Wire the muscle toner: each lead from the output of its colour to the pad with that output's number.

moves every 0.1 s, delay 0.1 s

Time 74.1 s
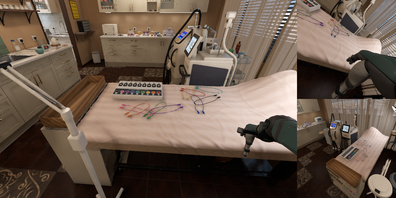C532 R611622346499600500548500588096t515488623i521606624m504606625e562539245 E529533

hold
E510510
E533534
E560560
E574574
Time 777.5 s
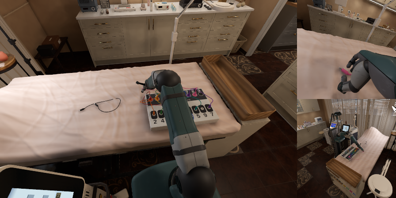C548 R491692445460591512529500596015t516524606i518566606m507543573e521587347 E488549

Rt501506499i501496499m499500500
Rt501501500i500502501m500500501
hold
R501503503t500498501
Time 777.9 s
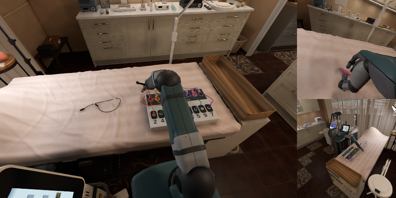C548 R491692445460591512529500596012t517527606i518566607m506543574e521587347 E488549

R503509508500501500500
R504514510
R503516508500501501500
R502513505
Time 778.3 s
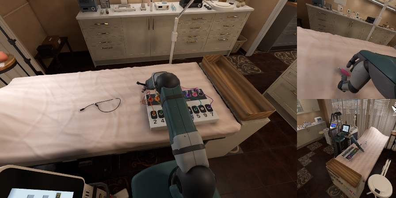C548 R492698449460591512530500595015t517526606i517569608m507543574e522593349 E488549

R501510502
R501507501500500500500
hold
hold
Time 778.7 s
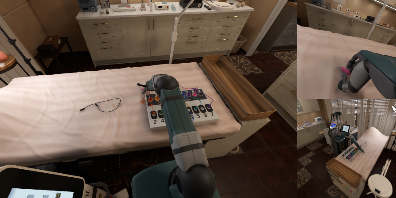C548 R493700449460591513530500595015t518526606i517569608m507543574e522595350 E488549

R500501499
Rt499499500
R500501500t500505500i500495500
hold
Rt500504500i500495500
Rt500502500i501495500
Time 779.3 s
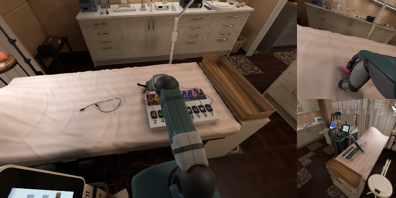C548 R493700449460591513530500595010t518529606i517565608m507543574e522596350 E488549

Ri501495500
Rt499497500i500495500
R500501500i500495500
Ri500495500
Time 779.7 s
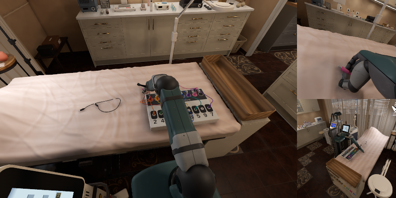C548 R493701449460591513530500595007t518529606i518559608m507543574e522596350 E488549

Ri501495500
Ri501495500
Ri501495500
Rt500502500i500499499
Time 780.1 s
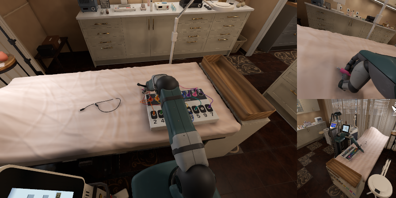C548 R493701449460591513530500595005t517528606i519553608m507543574e522596350 E488549

Rt500505499i500497498m500500497
Rt501508498i501495496
Ri501494496m500500497
Rt501507497i502491495m500500497
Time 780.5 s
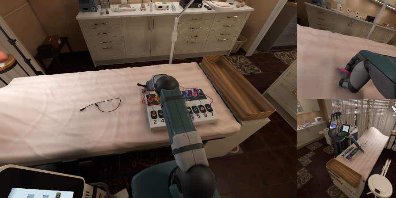C548 R493701449460591513530500595001t518532606i519554607m507543572e522596350 E488549

Rt500506497m500500497
Rm500500497
Ri502490495m500500497
hold
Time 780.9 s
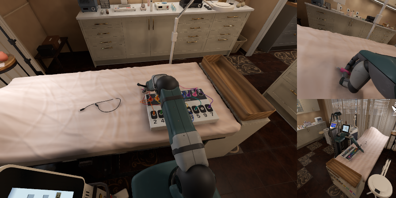C548 R493700449460591513530500595000t518533606i519554608m507543568e522595350 E488549

Rm500500497
hold
Rm500500497
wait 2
R500501500499495495500t500511493i503484489m500501500
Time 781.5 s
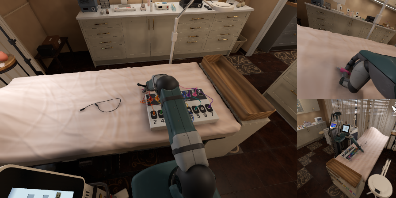C548 R493700449460591513530500595000t518533606i519554609m507543564e522595350 E488549

R500500500497489490500t501518488i505478483
R500500500497487488500t501519487i505477481
R499500500498486488500t502521487i506475481m500501499
R499500501499486488500t501518489i505478484
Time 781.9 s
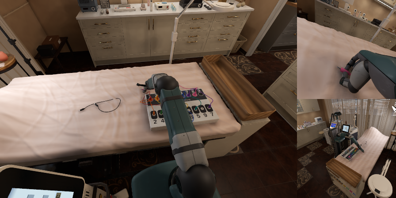C548 R493700449472596505516500599000t518534606i519554608m507544564e521596350 E488549

R499499501499487489500t501514492i504482488
R500492500499492493500i504482487
R501484498500496497500t501517489i505479484
R505473495501496497500t501517489
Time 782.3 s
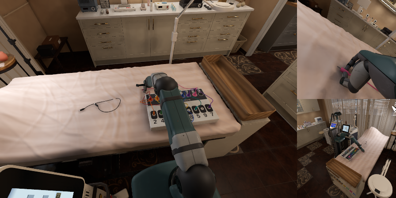C548 R494699449483599500501501600000t518534607i519554609m507545563e521596350 E488549

R509467492500494495500t500512492i504483488m500500499
R514461489500491492500t500510494i503485490
R517457486501489490500t500509495i503486491
R518455485501488490500t501511493i504484489
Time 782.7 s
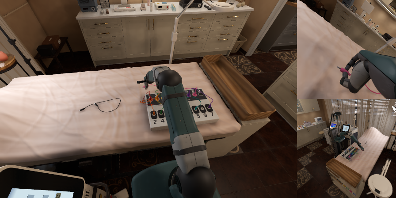C548 R498686445491600500492500600001t518534607i519554609m507545562e523584346 E488549

R518455484501487489500t501514491i504482486m500500501
R519456484502487489500t502516490i505480485
R520456483503487489500t502518488i505478483
R523460481503488489500t502520486i506477480
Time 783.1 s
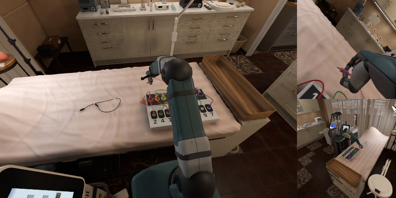C548 R507664438509600504471499596001t517534607i519554609m507545563e528563334 E488549

R527465478504488488500t502521485i506476479
R531473474504488488500
R535481471505490488500i506476480
R538492469506492489500
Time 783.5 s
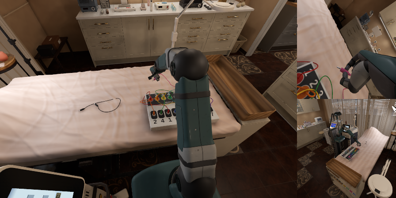C548 R518651429523597512456499590000t517534607i519554609m507545563e531553325 E488549

R539500468506493489500
R539506468505495489500
R540510467505497490500
R540512468505498490500t502519487i506478481
